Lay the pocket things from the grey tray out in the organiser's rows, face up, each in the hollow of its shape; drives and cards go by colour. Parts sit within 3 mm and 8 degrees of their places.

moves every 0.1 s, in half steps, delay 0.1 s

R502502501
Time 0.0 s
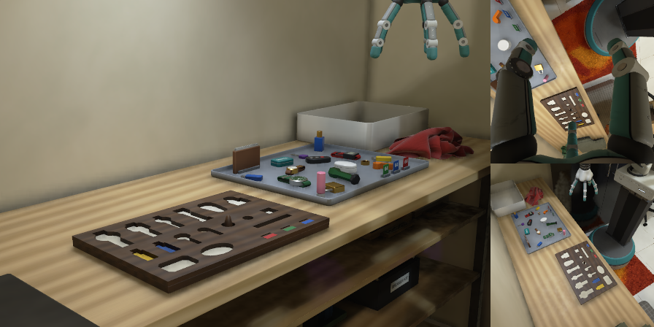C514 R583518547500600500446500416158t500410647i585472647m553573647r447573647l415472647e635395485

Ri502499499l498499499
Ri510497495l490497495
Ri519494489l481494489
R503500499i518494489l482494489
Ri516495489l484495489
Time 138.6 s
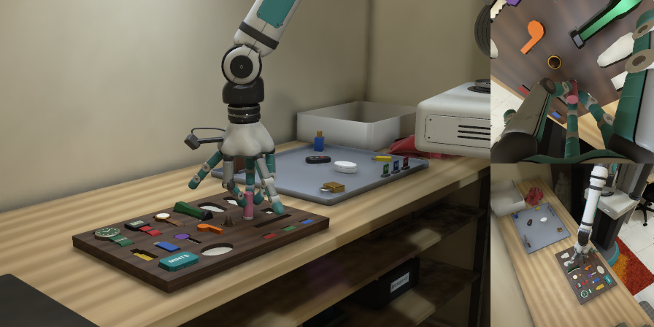C514 R501585523504600503570495571014t500486646i613463629m509513647r491513648l391465633e559442518

Rt500500501m500499500r500499500
Rt500500499m500501500r500501500
Rt500500499m500501500r500501500l501500500
Rt500499499r500501500l502501502
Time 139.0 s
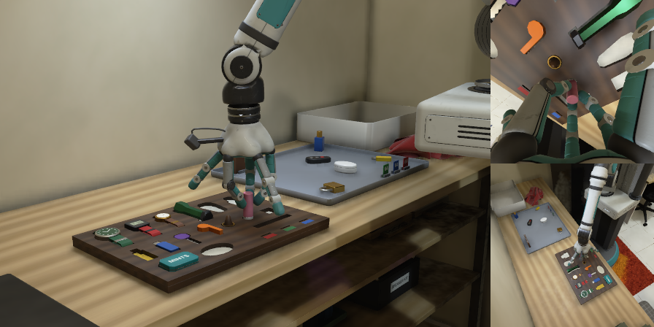C514 R501586523504600503570495571017t500484647i613463629m510514648r490514648l391465633e559442518

Rm501501500r499501500
Rt500495500m503504500r497504500
Rt500494499m503504499r497504499l497499497
Rt500496500l496498496
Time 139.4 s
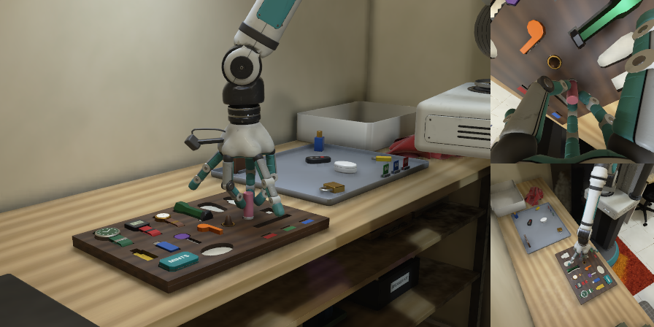C514 R501586523504600503570495571023t500481647i613463629m511516647r489516648l393466634e559442518

Rt500501500m499498499r501497499l495498495
R502486501t500504501m497496500r503495500
R502468501t500505500m498496500l498499498
R507442504t500503499i499500501m499497499r502497499
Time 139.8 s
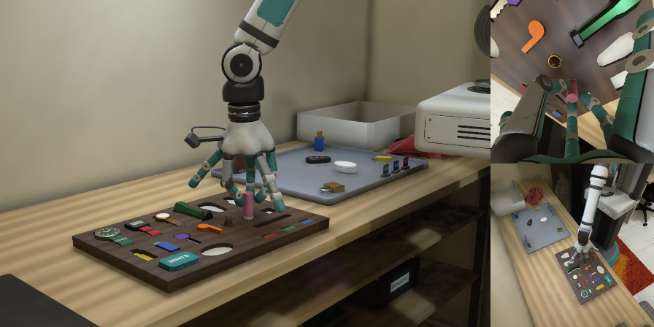C514 R501584523504600503570495571021t500481647i613463629m511515647r489515647l388464630e560442518

R515420513500496500500t500501500i500500501m500499500
R528408526497488501500r500500499
R540406540497482501500t500501500m499499500
R554424555497478501500t500501500m499499500r500500501
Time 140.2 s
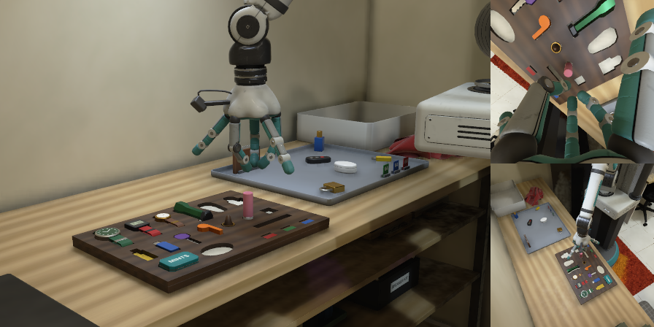C514 R505566527503600502566497575018t500483647i613463629m510514647r491513646l387463629e572433518

R561452564499474502500i501500499
R571480573500470500500
R579494582500466500500
R585500588498462499500
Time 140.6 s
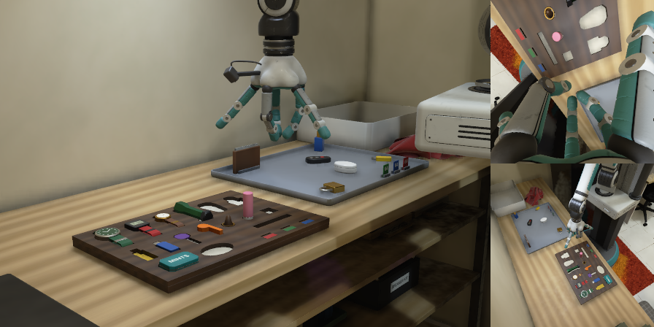C514 R516557539501600502552498586016t500484647i611464631m509513646r491513647l387463629e588426521

R587502589498462499500i502499498
R587502589500462500500
R587502589500462500500
R587502589500462500500
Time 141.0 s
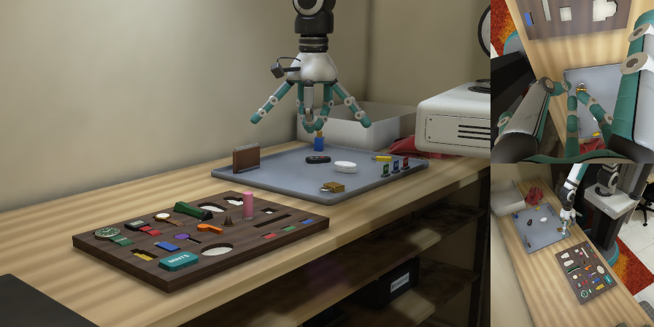C514 R537557560500600500522500597016t500484647i613463629m509513646r491513647l387463629e598423524

R586504591500462500500
R585504590501460498500
R586506591503460499500
R586508591503462499500
